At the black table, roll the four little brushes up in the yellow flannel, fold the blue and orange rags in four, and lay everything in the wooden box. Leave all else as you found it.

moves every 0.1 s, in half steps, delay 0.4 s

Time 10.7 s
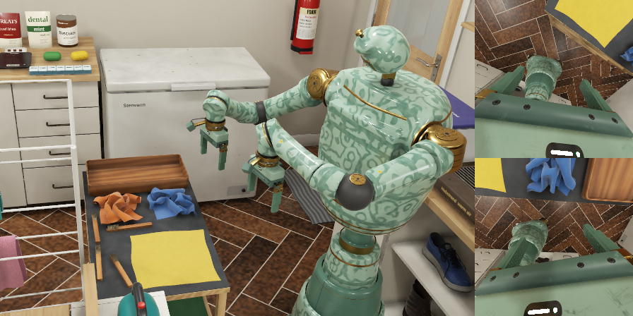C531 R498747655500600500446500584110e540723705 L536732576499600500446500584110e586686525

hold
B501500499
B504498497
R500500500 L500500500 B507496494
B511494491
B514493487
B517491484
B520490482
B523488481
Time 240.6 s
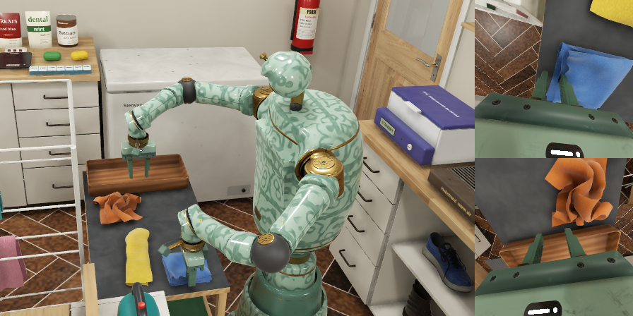C531 R436763647501600500404501472043e471707709 L487786545500600499473500596025e536713495

L501498496498500499500
hold
hold
hold
R502500501 L502490501500502500513
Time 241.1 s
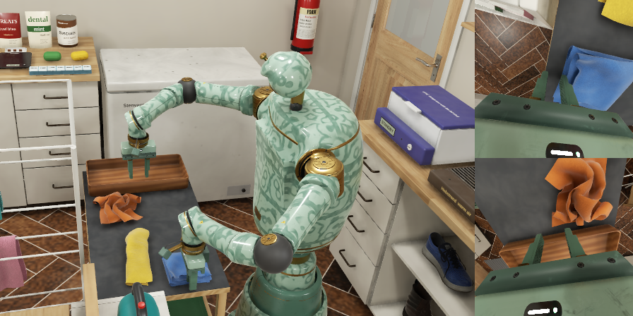C531 R436763647501600500404501472043e471707709 L488786542501600497473504596025e537712494

R500502503 L500480503502502501500
R499502504497500500500 L499472504503504502500
R499504504 L497468505504504501500
R499504504496502499500 L497470508503506500500
R499504504 L497472508503506500500
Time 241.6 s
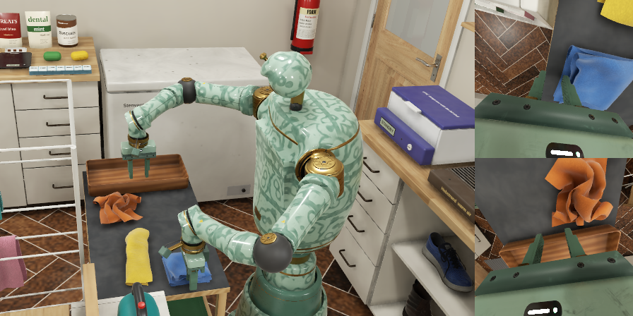C531 R436763647501600500404501472043e471707709 L488785542501600497474504596038e537712494

R498504506497500498500 L492476514502508501500
R498506506 L487478522502508501500
R498506506496500499500 L482480536502512501500
R498506506496500499500 L475480546502514501500
R499506504496500499500 L469480557502516501500
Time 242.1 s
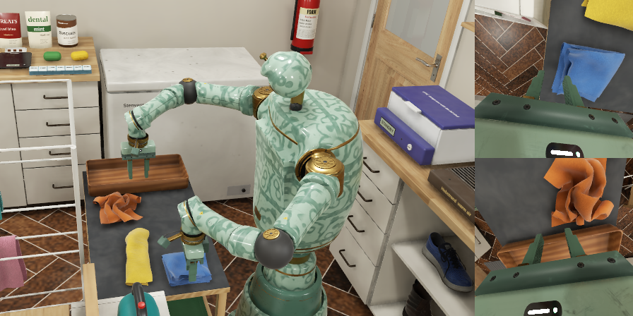C531 R435764648501600497404500473043e472708711 L487777544500600500478500598038e537708493

R498504503496500499500 L465480563500516503500
R497504505 L463482569502518504500
R498504506497500500500 L459484571502518504500
R501504506496500499500 L457488575500518503500
R499504504 L457490575500520503500
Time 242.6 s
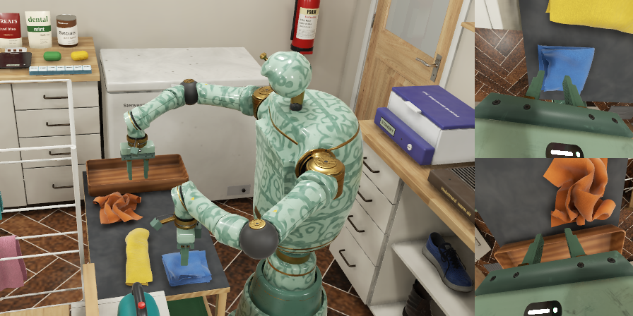C531 R435766650502600493404501473043e473709713 L481772555499600501491499600038e528706499

R499504504498500499500 L459492571499520504500
L461494568499518504500
R502500501 L461496565502518504500
R500500500 L460500567502518504500
L458502569499518504500
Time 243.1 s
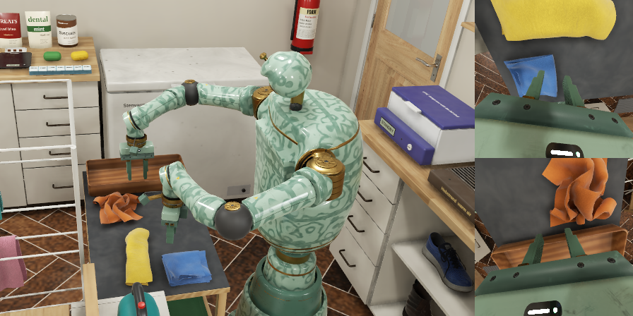C531 R434767651503600491404500473043e474710714 L469768575497600502508499600038e513706514

L456502569499520504500
L456502569499520504500
L456504569499520504500
L458504566501520506500
L461506558501518506500
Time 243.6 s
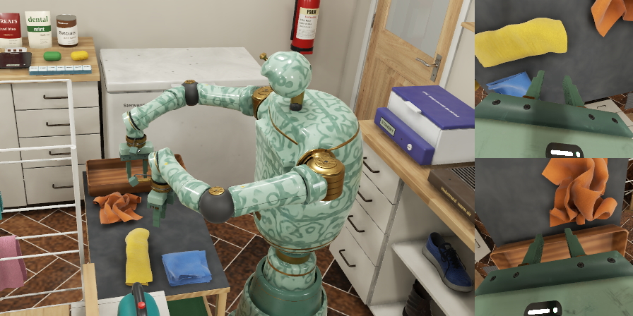C531 R434768651503599490404501473043e474711714 L457768595495600502527500596038e501707536

L465506549499514504500
L470508542499512504500
L474512533499510504500
L477516525499510504500
L479520522501508506500
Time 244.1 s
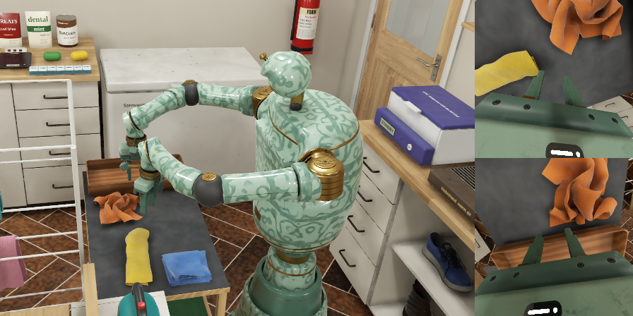C531 R434768651503599491404501473043e474711714 L447770611493600503542501591038e498710553

L483524520501506506500
L487522515500504503500
L492516511499504502500
L495508507
hold
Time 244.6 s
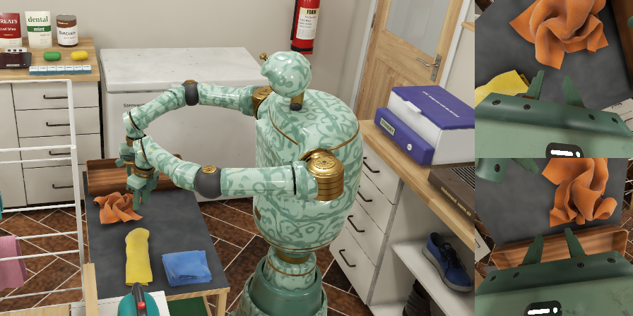C531 R434768651503599491404501473043e474711714 L440775619490599503550503586038e498713569

hold
hold
hold
L500506500
L500512500
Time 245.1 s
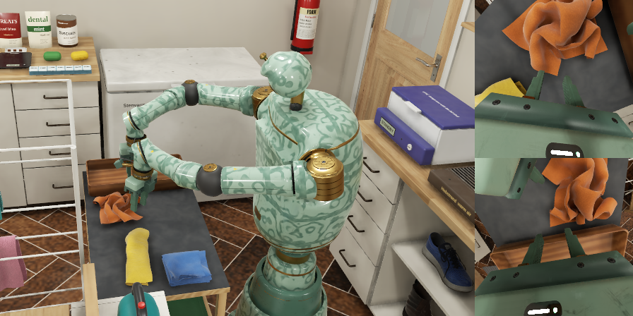C531 R434768651503599490404501473043e474711714 L438777621489599503552503585038e499715573

L500516500
L501520498
L503522500
L500520500
L500518500
L502514501
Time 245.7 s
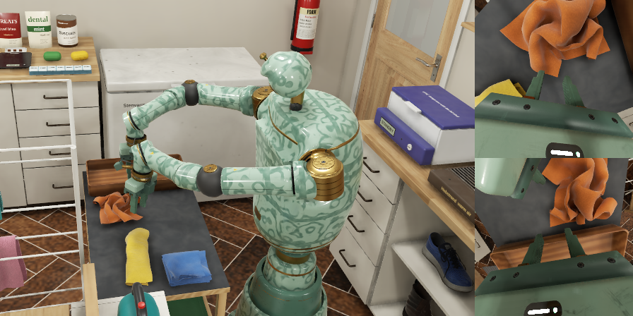C531 R434768651503599490404501473043e474711714 L438779621489599503552503586038e499716573

L502512501
L500508500
L500508500
L500508500
L501506498
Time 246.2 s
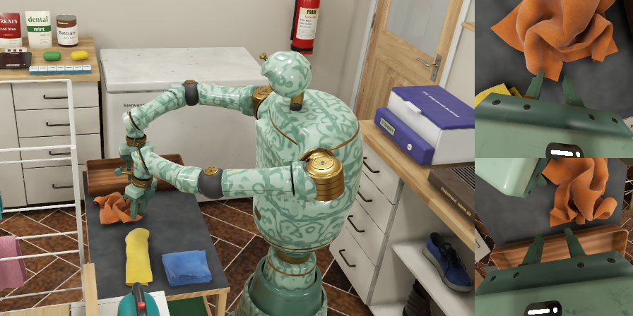C531 R434768651503599490404501473043e474711714 L438785621489599503552503586038e500719575

L503506500
L502506501
L500504500
L500502500
L500504500
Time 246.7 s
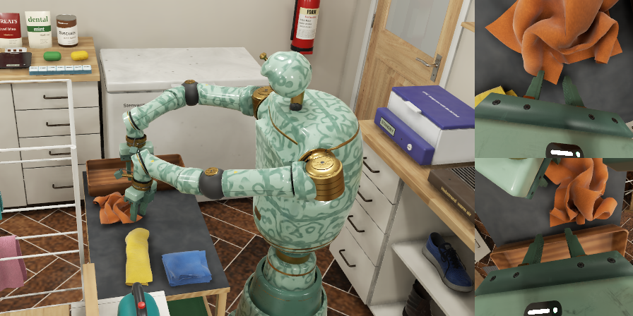C531 R434768651503599490404501473043e474711714 L438787621489599503552503586038e501720576

R500500500498500499500
hold
hold
hold
L500504497500500500493
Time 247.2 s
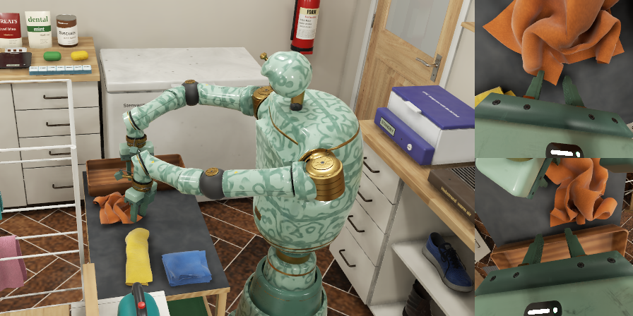C531 R434768651503599490404501472043e474711714 L438788621489599503552503586038e501720577

L498504496
L496504495500500500493
L497502493
L497502493502500501495
L496504492
L497502493
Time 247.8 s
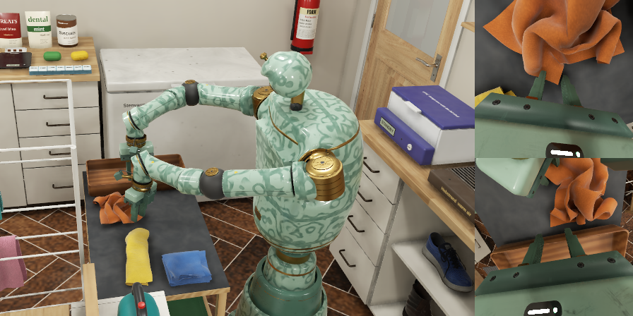C531 R434768651504599490404501473043e475711715 L438788620489599503552503585031e501720577

L497502493
R500500500
hold
L498504496
hold
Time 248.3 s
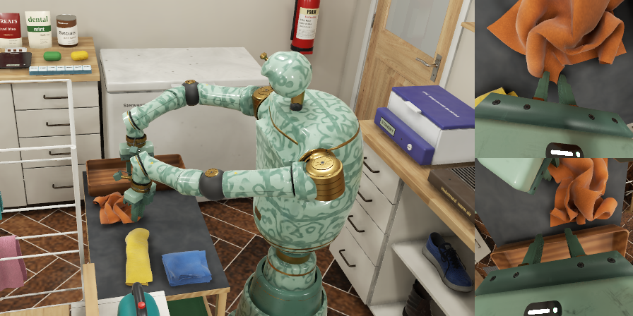C531 R434768651504599490404501473043e475711715 L437788619489599504552502585019e501720576

hold
L498502496499500502493
L497502493
L497502493500500500494
L498502496500500500496
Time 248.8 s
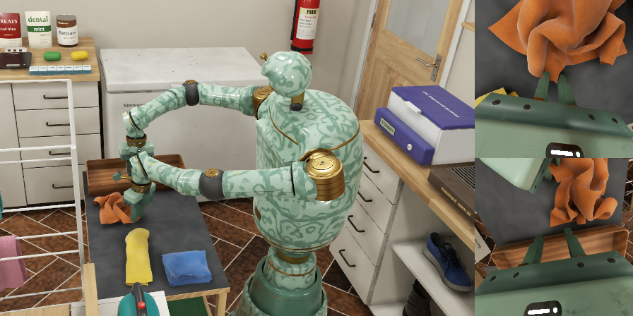C531 R434768651504599490404501473043e475711715 L437788619489599504552502585019e501720576

L498502496500500500497
L498502496
L498502496500500500497
L499502494
L499502494
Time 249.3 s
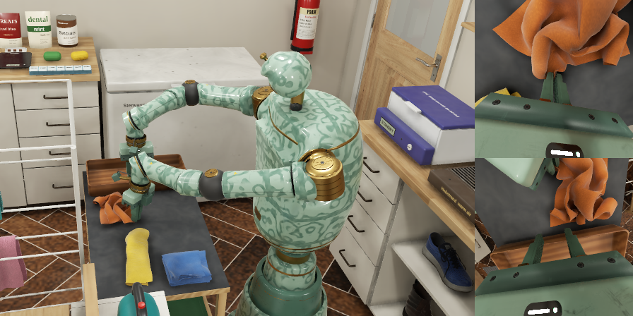C531 R434768651504599490404501473043e475711715 L436788618489599503552503585002e501720575

L497502493
hold
hold
hold
L501496498
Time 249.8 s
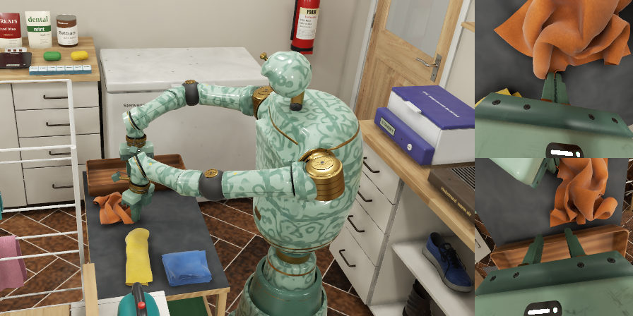C531 R434768651504599490404501473043e475711715 L436788618489599504552503585002e501720575

L504488498497502500500
L507480497497504500500
L508478499499506502500
L508478499499506502500
L508480499498506499500
L511482498498508499500
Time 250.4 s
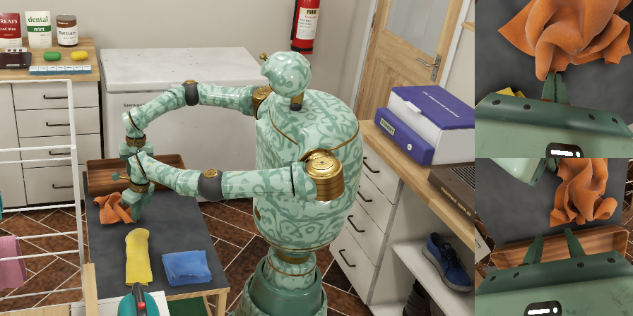C531 R434768651504599490404501473043e475711715 L436786617489599502553504585002e501720574

L515484496497512500500
L519484494496514499500
L521486491497518498500
L521486491497522498500
L524486487496524499500
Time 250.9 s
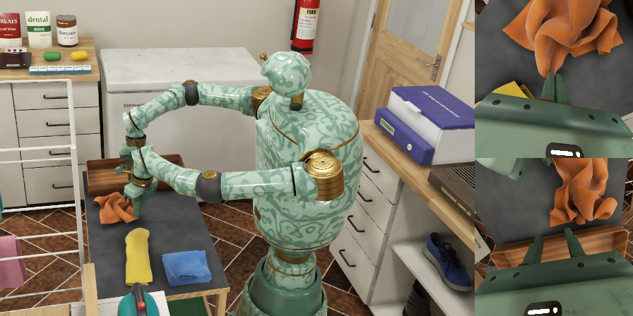C531 R434768651504599490404501473043e475711715 L439781616488599502559506580002e499718567

L526486487496524499500
L528488488495526497500e498488472
L526488487495526497500
L526488484495526497500
L526488487497526498500
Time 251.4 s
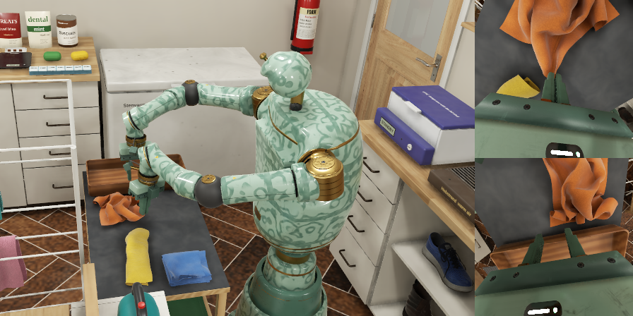C531 R434768651504599490404501473043e475711715 L444777614488599500572508569002e499717561

L525490489497524498500
L523492489497522498500
L520492490497520498500
L516492492498514499500
L512494494498510499500
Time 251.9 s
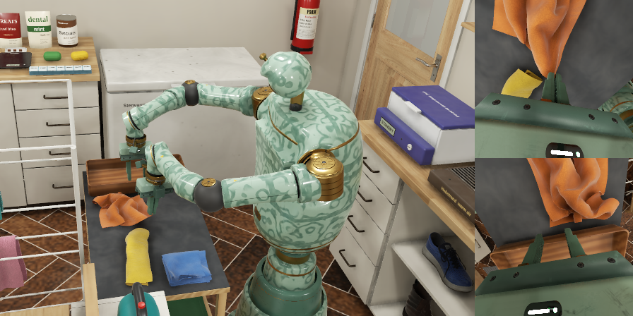C531 R434768651504599490404501473043e475711715 L452774610490600499588509547002e499714552

L507496497498506499500
hold
hold
hold
hold
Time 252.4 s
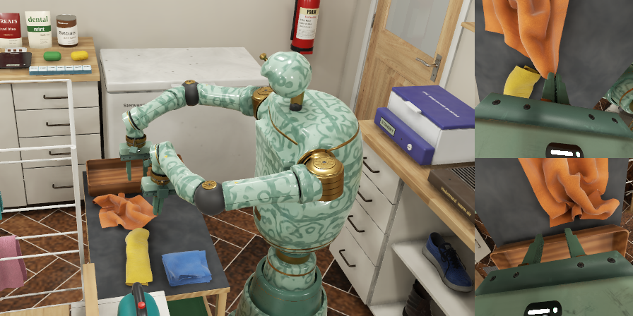C531 R434768651504599490404501473043e475711715 L455773608491600498593509536002e499714549

hold
R501506498502502501497
R501514498503502502500
R502518497503504502500
R503522495503504502500
R503524495505504503500
R502526497505506503500
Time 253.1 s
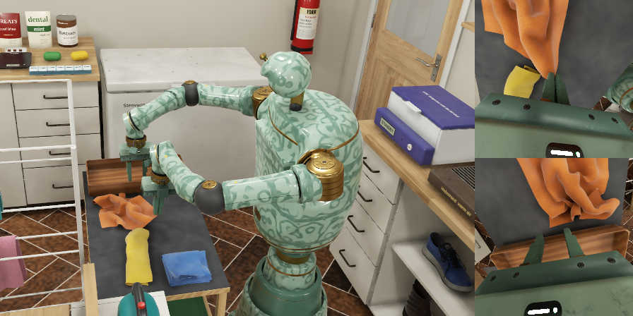C531 R434769651503599490404501473040e474711715 L455773608492600498593509536002e499714549

R502526497505506503500
R502528497505504503500
R502528497503504502500
R502526497503504502500
R501522498
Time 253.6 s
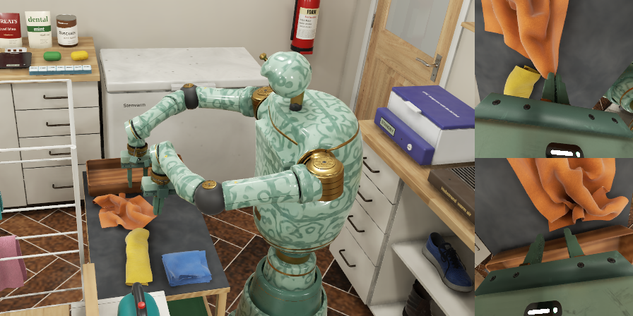C531 R434775650500600495403499478040e474714713 L455773608492600498593509536002e499714549

R501520498503502502500
R501518498
R501516498
R500514500
R502512501
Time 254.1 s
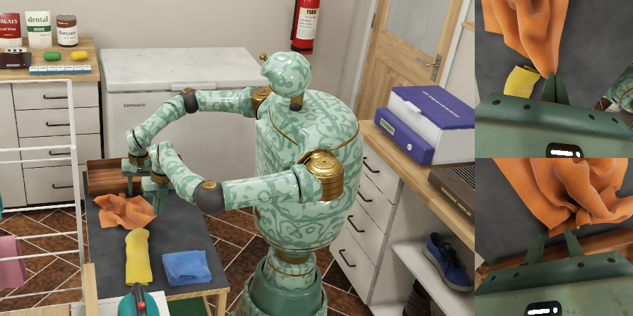C531 R434783650498600498402498481040e474717710 L455773608492600498593509536002e499714549

R502510501
R500508500
R501506498
R501504498
R502504501
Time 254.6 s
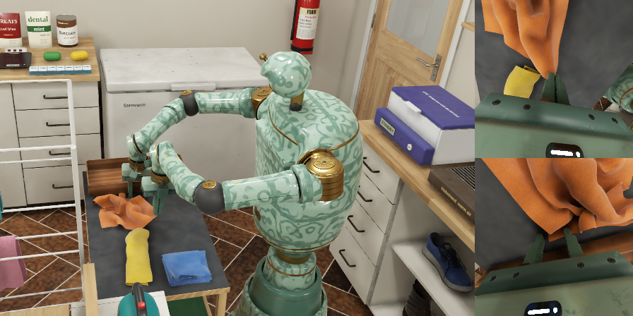C531 R434787650498600499402498481040e474719710 L455773608492600498593509536002e499714549

R502504501
R502506501
hold
hold
R500506500500500500493
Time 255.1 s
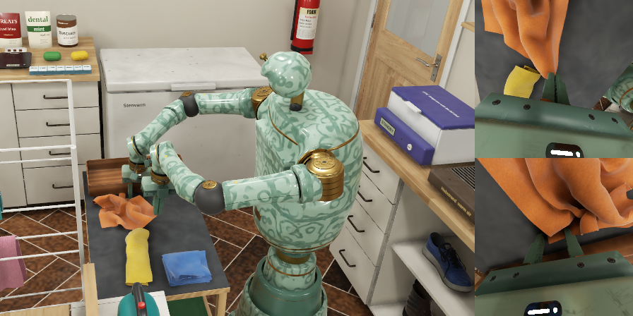C531 R434788649498600499402497481040e474720709 L455773608492600498593509536002e499714549

R497506500
R496506499500500500493
R493506500
R494506498500500500497
R493506500
R496506499
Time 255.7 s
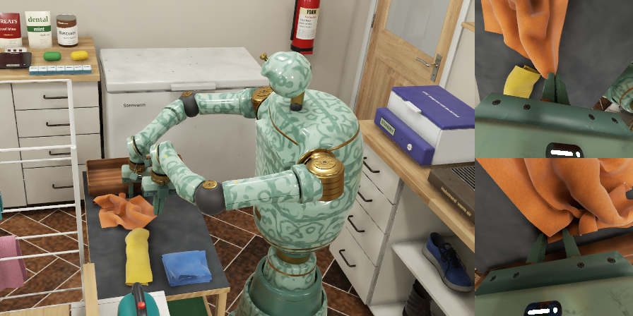C531 R434788649497600499402497481026e474720709 L456773608492600498593509536002e499714549

R494506498
hold
hold
R497506500
hold
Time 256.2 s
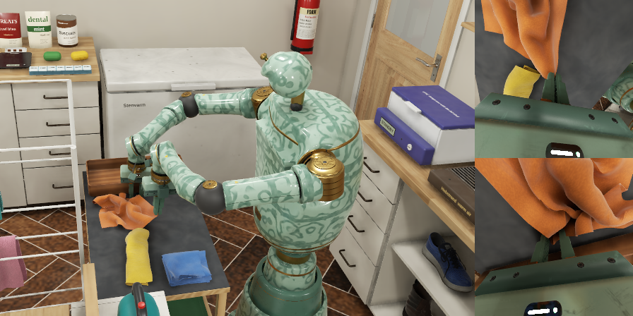C531 R433788649497600499402497481021e474720708 L456773608491600498593509536002e499714549

R497506500500500500493
R496506499
R496506499500500500494
R496506499500500503500
R496504499500500503497
R496504499
R496504499499500502500
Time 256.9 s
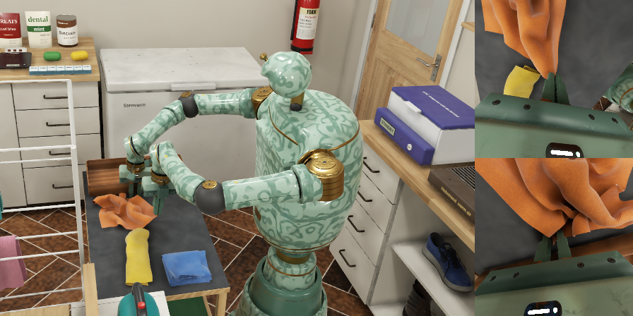C531 R432788649497600499402497481013e473720708 L455773608492600498593509536002e499714549

R496504499
R496502499500500503497
R496502499500500503500
R496502499499500502500
hold
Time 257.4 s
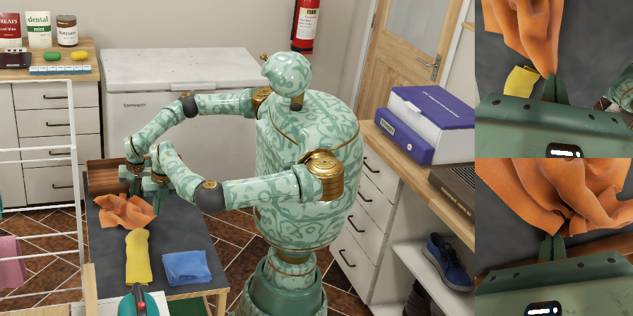C531 R431788649495600498402495481003e473720708 L456773608492600498593509536002e499714549

hold
hold
R502496501 L501498498500502500500
R502488501500498500500 L500494500
R503480500 L500492500499502502500
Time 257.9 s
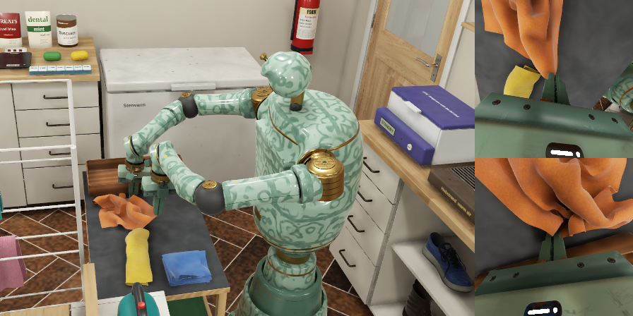C531 R430788648494600498402494481003e473721708 L455773608492600498593509536002e499714549

R503474500500498500500 L502490501499504502500
R503468500502496501500 L501486498500504500500
R504462501500496500500 L500480497501504498500
R508454503500496500500 L498474496500504497500
R510448503501496498500 L497470498498504499500
R510444503501494498500 L495466497500504500500
